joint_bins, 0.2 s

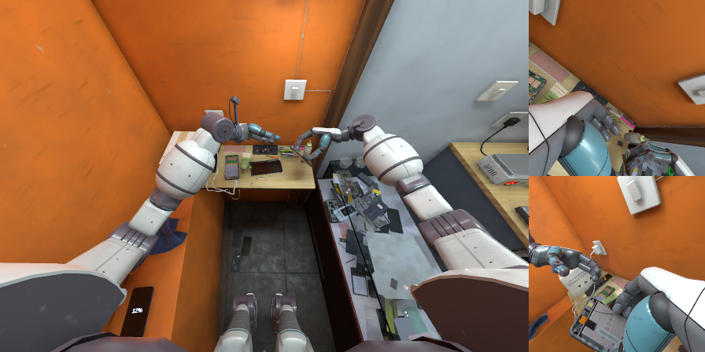R joints 41 38 -32 78 107 -74 -9, 637 -172 930, -54 64 -55, 78 62 -5, 52, tips 21 25 153, 30 95 154, 6 98 155. L joints 33 25 -30 108 50 -68 100, 656 -30 1001, -1 -95 -33, -71 -23 67, 66, tips 21 -15 153, 30 -101 155, 6 -101 155. Torso joints 558. Camera 114 1 1526, 55 1 -83, 1 -100 0

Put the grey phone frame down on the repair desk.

133 126 123 127 122 121 105 79 128 128 128 128 128 128 128 128 128 128 128 128 128 128 128 128 142 128 128 128 128 128 128 128 128 128 128
